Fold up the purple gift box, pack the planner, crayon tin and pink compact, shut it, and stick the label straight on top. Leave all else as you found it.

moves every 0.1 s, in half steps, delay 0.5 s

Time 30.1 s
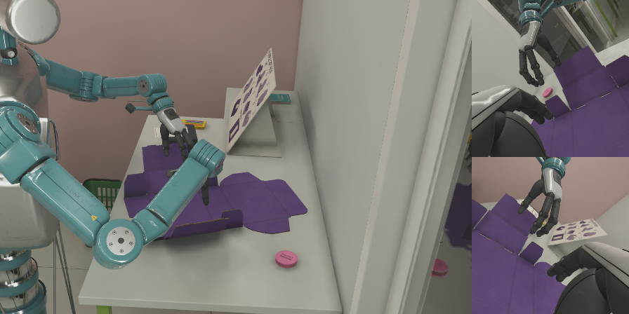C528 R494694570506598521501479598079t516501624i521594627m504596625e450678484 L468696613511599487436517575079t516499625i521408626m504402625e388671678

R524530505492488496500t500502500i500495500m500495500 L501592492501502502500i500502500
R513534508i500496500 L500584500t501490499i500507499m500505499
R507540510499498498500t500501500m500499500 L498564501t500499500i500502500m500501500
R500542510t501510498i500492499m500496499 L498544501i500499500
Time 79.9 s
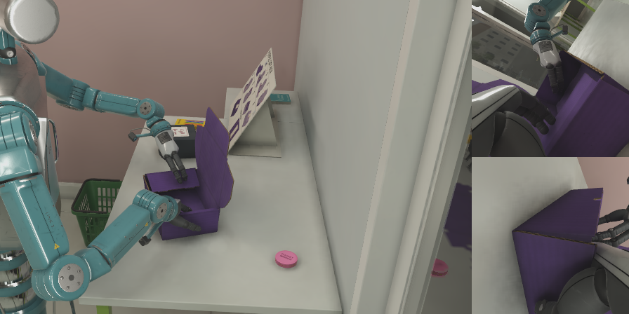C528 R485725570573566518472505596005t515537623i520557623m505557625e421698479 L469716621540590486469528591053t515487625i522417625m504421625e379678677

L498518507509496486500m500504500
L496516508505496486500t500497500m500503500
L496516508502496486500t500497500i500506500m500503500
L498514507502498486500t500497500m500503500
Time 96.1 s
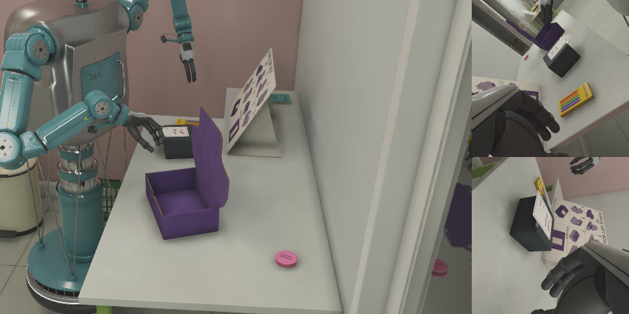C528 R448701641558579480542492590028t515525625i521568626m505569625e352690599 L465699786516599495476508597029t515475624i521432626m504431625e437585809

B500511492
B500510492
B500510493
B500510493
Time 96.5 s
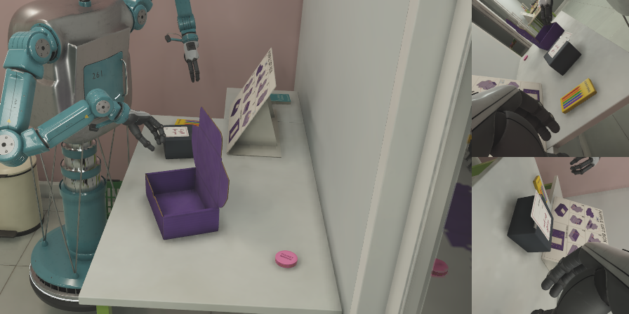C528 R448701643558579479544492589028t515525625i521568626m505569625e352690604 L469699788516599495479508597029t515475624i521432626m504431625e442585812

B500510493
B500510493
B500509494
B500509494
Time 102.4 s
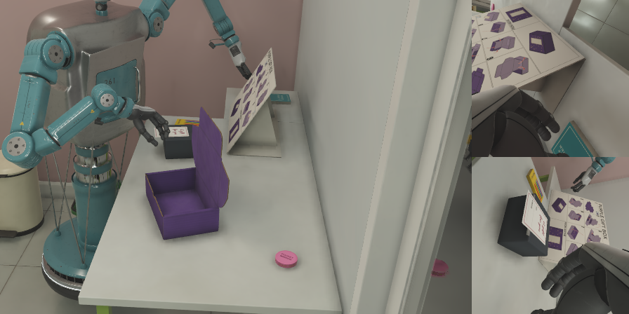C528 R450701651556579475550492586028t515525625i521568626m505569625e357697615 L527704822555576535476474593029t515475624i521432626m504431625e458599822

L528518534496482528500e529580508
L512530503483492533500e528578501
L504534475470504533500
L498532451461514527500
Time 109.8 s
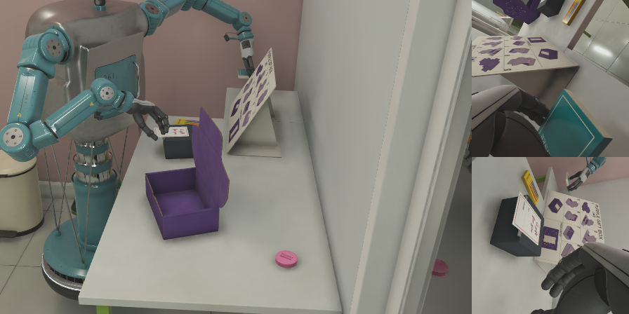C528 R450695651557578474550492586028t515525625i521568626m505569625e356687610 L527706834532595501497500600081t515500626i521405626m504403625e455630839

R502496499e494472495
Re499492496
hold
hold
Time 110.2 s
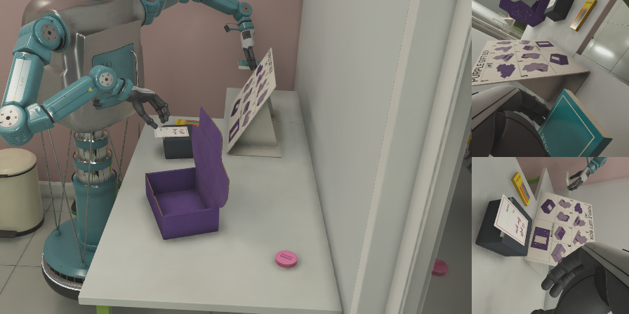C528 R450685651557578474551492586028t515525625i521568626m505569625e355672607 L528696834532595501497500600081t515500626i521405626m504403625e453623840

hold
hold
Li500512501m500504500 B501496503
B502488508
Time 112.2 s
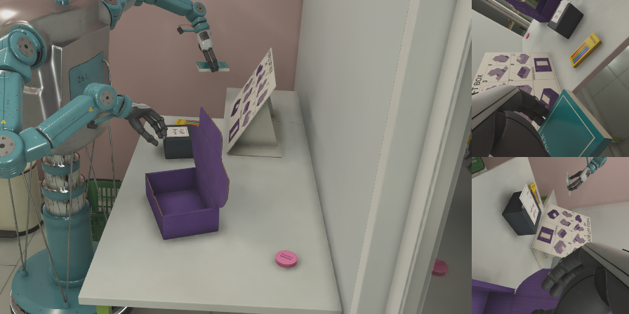C528 R455683612561579491525492596028t515525625i521568626m505569625e377666539 L479694809530595510470499595081t515500626i521405626m504404625e404620791

B511453531
B509459527
B508466522
B506473517
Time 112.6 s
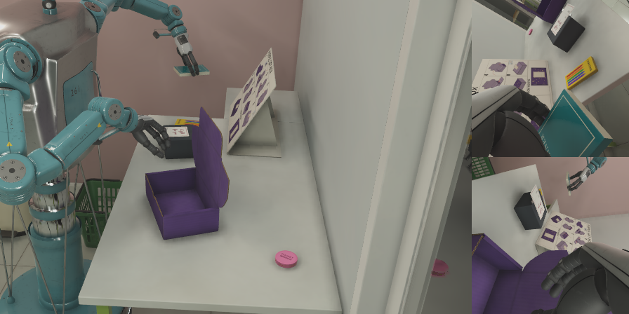C528 R460683597562579498514492599028t515525625i521568626m505569625e388665519 L462694795529595513459499591081t515500626i521405626m504404625e391620773

B504481511
B502490506
hold
hold
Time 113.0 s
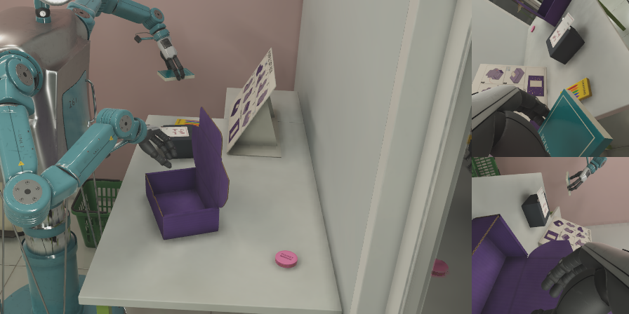C528 R466683584562579504505492600028t515525625i521568626m505569625e401665500 L449694782527595516451499587081t515500626i521405626m504404625e380620753

hold
hold
hold
hold
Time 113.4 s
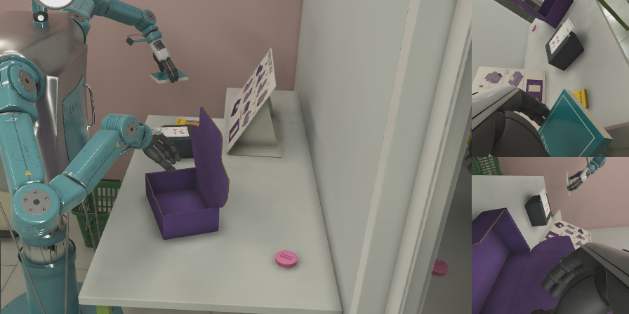C528 R468683579562579506501491600028t515525625i521568626m505569625e407665492 L444694776526595517447499585081t515500626i521405626m504404625e376619744

hold
hold
Le492510499
Le490518500
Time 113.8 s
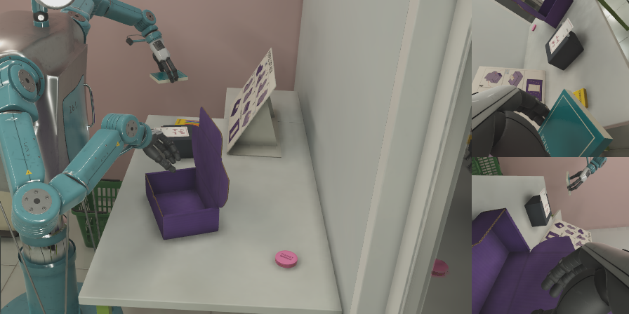C528 R468683579562579506501492600028t515525625i521568626m505569625e407665493 L444694776526595517448499585081t515500626i521405626m504404625e376620745

Le490520500
Le490520500
Le490520500
Le490522500
Re500502500 Le492526499
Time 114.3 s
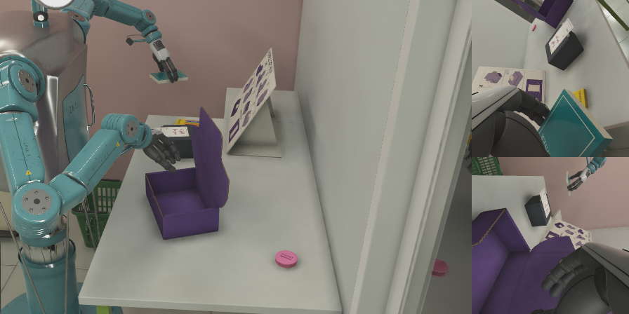C528 R468683579562579506501492600028t515525625i521568626m505569625e407665493 L444694776526595517447499585081t515500626i521405626m504404625e376620745

Le492526496
Le495526496
Le495528496
Le498532497
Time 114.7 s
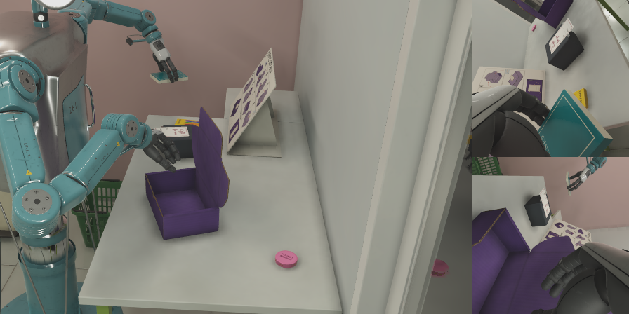C528 R468683579562579506501492600028t515525625i521568626m505569625e407665493 L444694776526595517448499585081t515500626i521405626m504404625e374625744

Le495532494
Le498534494
Le501534494
Le502536493
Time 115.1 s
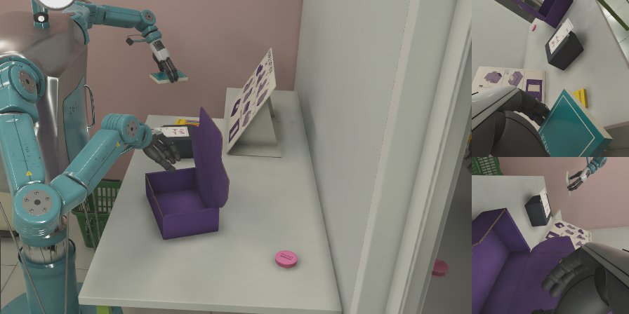C528 R468683579562579506501492600028t515525625i521568626m505569625e408666493 L444694776526595517447499585081t515500626i521405626m504404625e372630744

Le503536490
Le507540490
Le509538488
Le514538489
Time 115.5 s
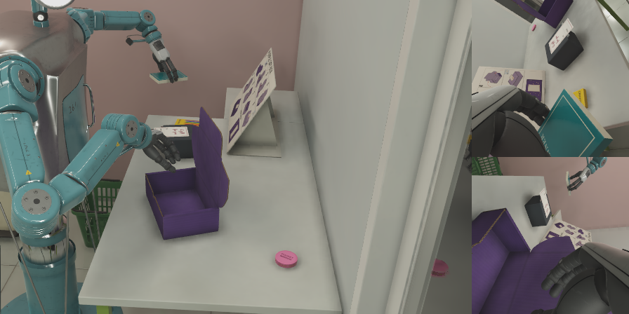C528 R468683579562579506501492600028t515525625i521568626m505569625e407666493 L444694776526595517448499585081t515500626i521405626m504404625e371637743

Le516538488
hold
hold
hold
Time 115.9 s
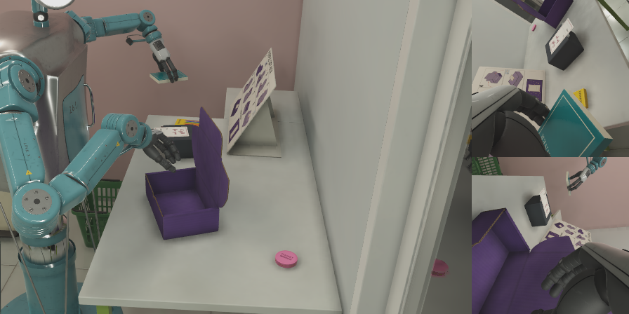C528 R468683579562579506501492600028t515525625i521568626m505569625e407666493 L444694776526595517448499585081t515500626i521405626m504404625e372645741

hold
R504504469500504503500 L510478480500502500500e490490503
R509508436502506506500 L522456456500506500500e479478506
R509510406504512512500 L529450423500510500500e471482502
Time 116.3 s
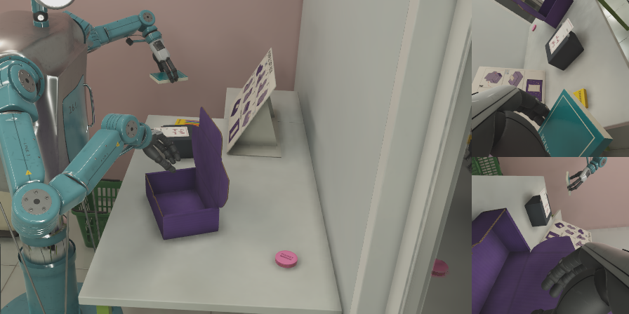C528 R468683579562579506501492600028t515525625i521568626m505569625e407666493 L444694776526595517447500585081t515500626i521405626m504404625e375652739

R508512388505518516500 L534460399499512498500
R509512383505526524500 L546472392499512498500
R509514386507532530500 L559478393499514498500e510476510
R510520387508536534500 L562488386500512500500
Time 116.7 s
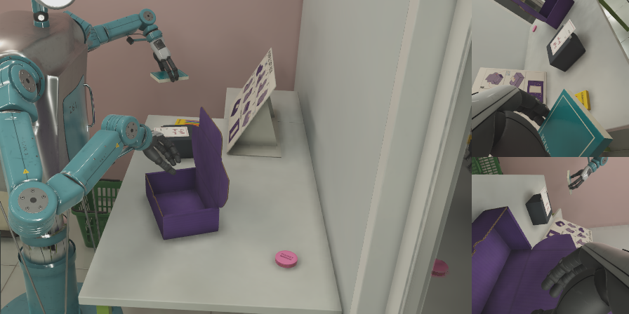C528 R469683575561579505503492600028t515525625i521568626m505569625e406664491 L445691774526595517448499586081t515500626i521405626m504404625e374651739

R511522389508536534500 L554496379497508500500e514468512
R508522404505528526500 L540504377499506498500e511464512
R503518425503518518500 L532508376499504498500e515452514
R500512457 L525512374499504498500e524440515
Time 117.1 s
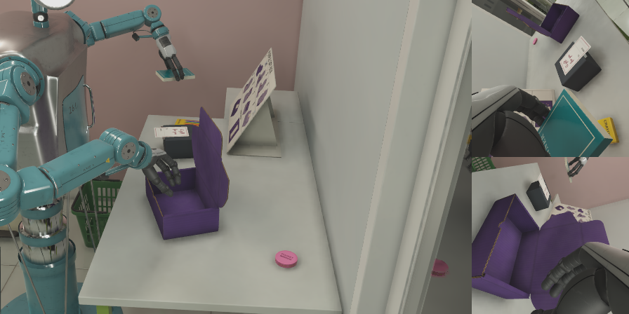C528 R470686549547588499522489597028t515525625i521568626m505569625e392645477 L455683751528595515457499590081t515500626i521405626m504404625e371647740

R501504484 L522512370e540444513
L518516368497504500500e550456510
R501500502500500500500 L515516371e566460508
L514518372499502498500
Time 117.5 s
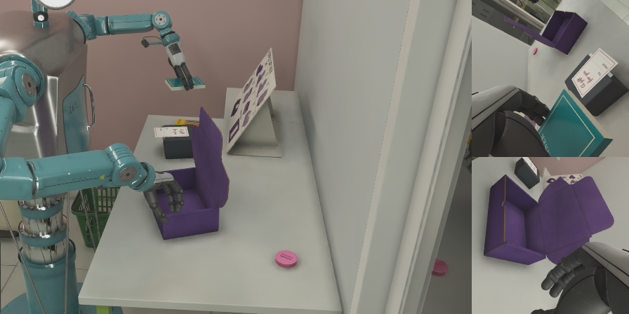C528 R471691530529596496542491590028t515525625i521568626m505569625e388636475 L464683728529595514461499592081t515500626i521405626m504404625e373641742

L512518370
L511518372499502498500t501487501i499512501
L510520374
L510520380499502498500
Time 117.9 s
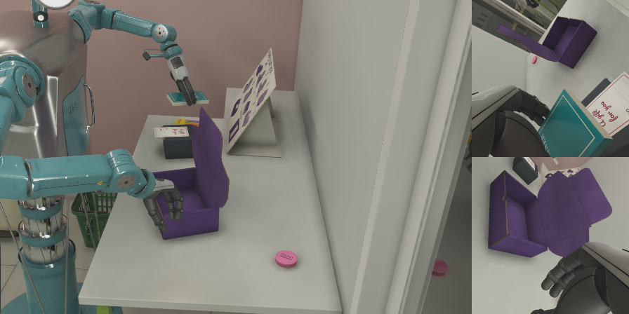C528 R471692527527596496544491589028t515525625i521568626m505569625e387634474 L468686701529595512463499593081t515500626i521405626m504404625e381630745

L508520384499502498500t501485501i499513501
L506520382e615508436
L506520378499502498500
L506520372
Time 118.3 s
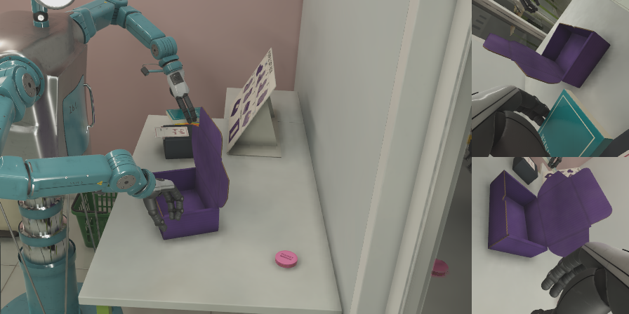C528 R471692527527596496544491589028t515525625i521568626m505569625e387634474 L470690674529595512464499593081t515500626i521405626m504404625e400623743

L504524366
L505526361e592540380
L503526358500502500500e580538370
L500524364e560536374
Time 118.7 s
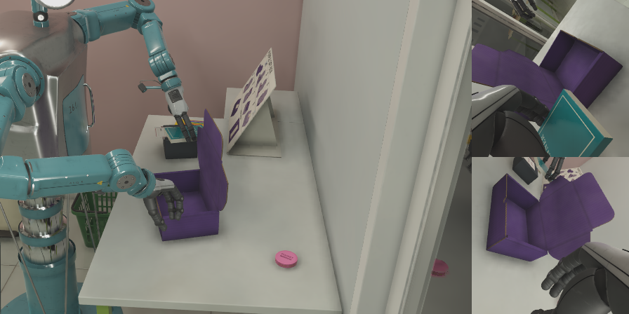C528 R471692527527596496544491589028t515525625i521568626m505569625e387634474 L471695649530595512465499594081t516500626i521405626m504404625e425623733

L500524380e540534384
L502518413t499485501i500513501e522524416
L502516446e510518447
L502536476e499528476
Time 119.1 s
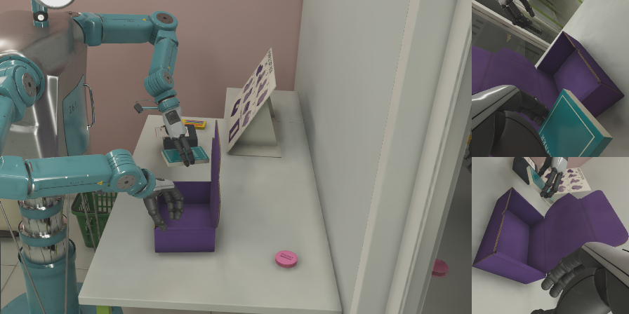C528 R471692527527596496544491589028t515525625i521568626m505569625e387634474 L472701617530595511466499594081t516500626i521405626m504404625e450632704

L501564494e493542490
L501572502e489548496
L501574504e488546497
L503592510t506480501i500510500m501504500e483554500
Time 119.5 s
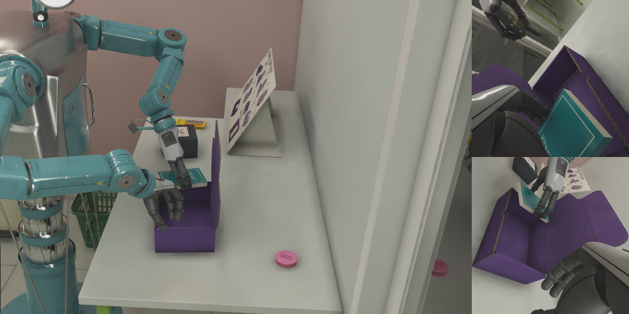C528 R471692527527596496544491589028t515525625i521568626m505569625e387634474 L472704598530595511466499594081t515500626i521406626m504404625e456637687

L506504501500500500500t511483503i500505500m500502500
L512488499t513486506i500497500m500499500
L511496492486504501500t507497502i500493500
hold
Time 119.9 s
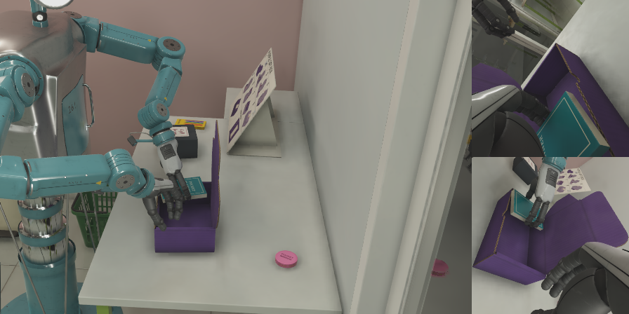C528 R470691527528596496544491589028t515525625i521568626m505569625e387634474 L471713594530594512466499594082t501506622i521411627m504406625e455644680

hold
hold
L504506505t503500501
L504504505t504499501
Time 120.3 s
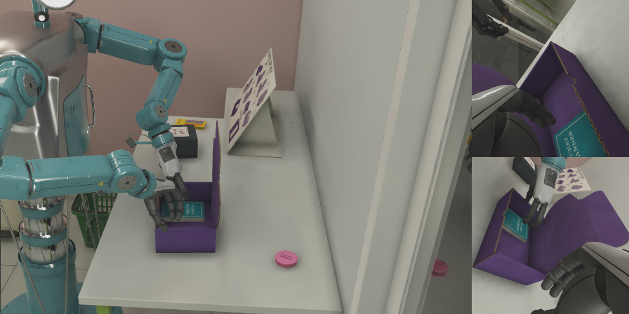C528 R472692527527596496544491589028t515525625i521568626m505569625e387634474 L472712594530594516465495594076t504501624i521414627m504407625e456643678

L504502505
L502502506t505500501
L501502504
L500502503t514498502i500496499
